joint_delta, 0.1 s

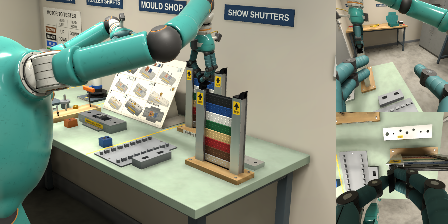R joints 97 92 -66 87 105 -95 119, 489 -431 306, 14 7 -99, -15 -99 -9, 5, tips 0 -11 145, 12 11 146, -12 11 146. L joints 86 16 -21 58 -62 88 -153, 477 -133 375, -47 -86 -21, -87 49 -6, 70, tips 0 44 146, 12 -43 147, -12 -43 147. Torso joints 465. Base. Camera -780 -1282 652, 75 59 -29, 62 -79 0

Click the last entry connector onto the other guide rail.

R515467489489468462519495t500522489i500480490m500480490 L500500500501500500500501t500501500i500499500m500499500 B500500500
